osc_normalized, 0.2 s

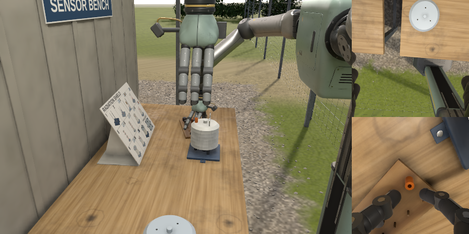R 484 -411 67, 3 3 -100, 46 89 4, 22, tips 0 -21 145, 23 103 129, 0 19 146, -23 102 129. L 448 352 496, 0 0 -100, 0 -100 0, 126, tips 0 76 145, 23 -74 147, 0 -74 147, -23 -74 147. Base. Camera 409 933 660, 14 -92 -38, -99 -15 0

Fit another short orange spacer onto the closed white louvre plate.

[-0.002, -0.002, -0.046, 0.000, 0.000, 0.000, 0.64, 0.000, 0.000, 0.000, 0.000, 0.000, 0.000, 0.000, 0.000, 0.000, 0.000, 0.000, 0.000, 0.000, 0.000, 0.000, 0.000, 0.000, 0.000, -1.00, 0.000, 0.000, 0.000, 0.000, 0.000, 0.000, 0.000, 0.000, 0.000, 0.000, 0.000, 0.000, 0.000, 0.000, 0.000]
